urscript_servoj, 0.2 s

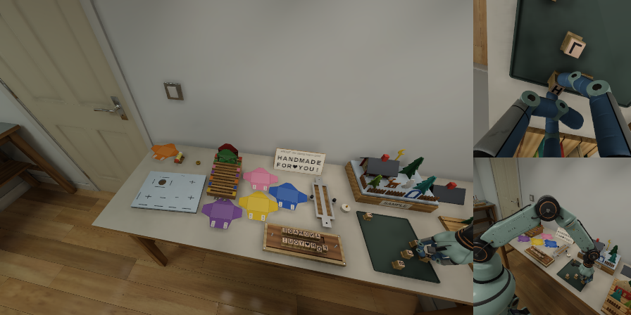R joints 44 46 88 8 40 -39, 383 -400 39, 0 0 -100, 98 -20 0, 27, tips 0 29 102, 15 8 147, -16 9 148. Torso joints 283. Base. Head 11 44. Camera 52 226 737, 70 14 -70, 19 -98 0
servoj([0.7758, 0.8106, 1.5388, 0.1393, 0.6989, -0.6802])
rq_move(206)
set_thumb([0.000, 0.029, 0.102])
set_index([0.015, 0.008, 0.147])
set_middle([-0.016, 0.009, 0.148])
set_torso([0.283])
set_base([0.000, 0.000, 0.0000])
set_head([0.1909, 0.7764])

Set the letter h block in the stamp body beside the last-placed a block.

rq_move(234)
set_index([0.012, 0.007, 0.146])
set_middle([-0.013, 0.007, 0.147])
set_base([0.000, 0.000, -0.0002])
